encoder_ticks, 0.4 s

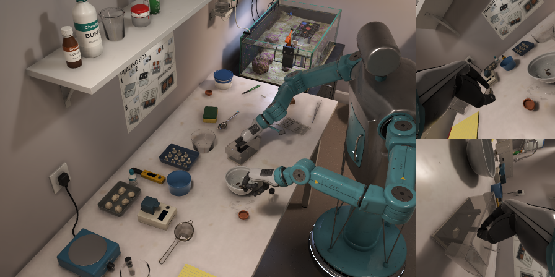R joints 67 28 -71 103 15 -71 17, 604 -95 52, 44 -36 -82, 70 71 6, 0, tips 15 35 124, 16 58 126, 7 44 63. L joints 93 74 -79 108 70 -39 22, 599 324 196, 30 -11 -95, -89 33 -32, 9, tips 15 -30 124, 15 -64 125, 7 -44 74. Torso joints 212. Base. Camera 744 1374 1288, 0 -77 -63, -100 2 -2
2807,2365,1240,3225,2220,1243,2241,0,15,35,124,16,58,126,7,44,63,3105,2892,1148,3275,2849,1604,2293,9,15,-30,124,15,-64,125,7,-44,74,212,0,0,2048

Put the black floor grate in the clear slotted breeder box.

2807,2365,1240,3224,2221,1245,2240,9,15,29,124,15,64,126,7,44,66,3105,2891,1148,3275,2850,1604,2293,9,15,-30,124,15,-64,125,7,-44,74,212,0,0,2048
